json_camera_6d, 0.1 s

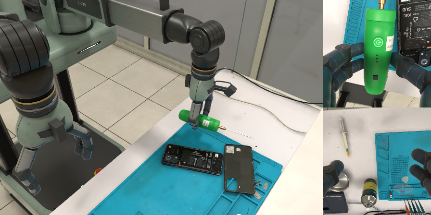R -184 108 556, 0 76 65, 63 -51 59, 88, tips 0 -53 146, 12 52 147, -12 52 147. L 99 31 833, 0 76 65, -41 59 -69, 28, tips 0 23 145, 12 -22 146, -12 -22 146. Camera 648, 0 -76 -65
{"right": {"position": [-0.184, 0.108, 0.556], "rotation": [-0.780, -0.409, 0.473, 0.625, -0.509, 0.591], "gripper": 0.088, "thumb": [0.000, -0.053, 0.146], "index": [0.012, 0.052, 0.147], "middle": [-0.012, 0.052, 0.147]}, "left": {"position": [0.099, 0.031, 0.833], "rotation": [0.911, 0.268, -0.312, -0.411, 0.591, -0.694], "gripper": 0.028, "thumb": [0.000, 0.023, 0.145], "index": [0.012, -0.022, 0.146], "middle": [-0.012, -0.022, 0.146]}}

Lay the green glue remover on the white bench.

{"right": {"position": [-0.184, 0.108, 0.556], "rotation": [-0.781, -0.409, 0.473, 0.625, -0.508, 0.592], "gripper": 0.088, "thumb": [0.000, -0.053, 0.146], "index": [0.012, 0.052, 0.147], "middle": [-0.012, 0.052, 0.147]}, "left": {"position": [0.146, -0.002, 0.874], "rotation": [0.836, 0.361, -0.413, -0.549, 0.548, -0.632], "gripper": 0.013, "thumb": [0.000, 0.008, 0.140], "index": [0.012, -0.010, 0.143], "middle": [-0.012, -0.010, 0.142]}}
